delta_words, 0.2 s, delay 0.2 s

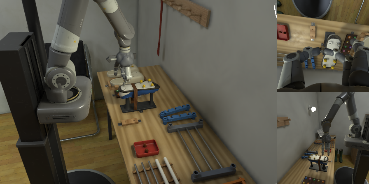R -64 676 1185, 0 100 0, -34 0 94, 9, tips 0 -19 159, 30 94 176, 0 13 161, -30 95 176. Base. Camera 937, 1 54 84, 100 -2 0

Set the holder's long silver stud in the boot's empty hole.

R left 1 away 19 ccw 39 close 9t500513492i500501500m500480487r500500500 B500500500
